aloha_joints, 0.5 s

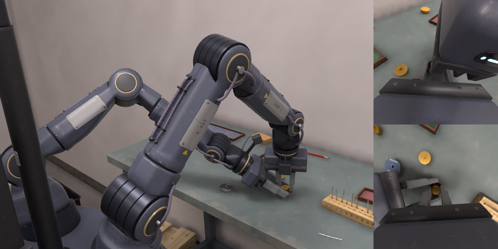R joints 3 33 -17 93 -3 40 143, 526 -326 28, 19 8 -98, 37 -93 -1, 23. L joints -29 75 17 72 121 2 17, 524 -321 17, 33 -76 -56, -92 -40 0, 39. Torso joints 456. Camera -426 -731 628, 74 57 -36, 59 -80 -8
[-0.508, 1.308, 0.294, 1.259, 2.117, 0.031, 0.299, 0.35, 0.048, 0.580, -0.301, 1.624, -0.051, 0.691, 2.488, 0.21, 0.456]

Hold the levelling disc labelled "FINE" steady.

[-0.505, 1.310, 0.299, 1.259, 2.115, 0.027, 0.298, 0.55, 0.046, 0.578, -0.302, 1.623, -0.052, 0.697, 2.490, 0.32, 0.456]
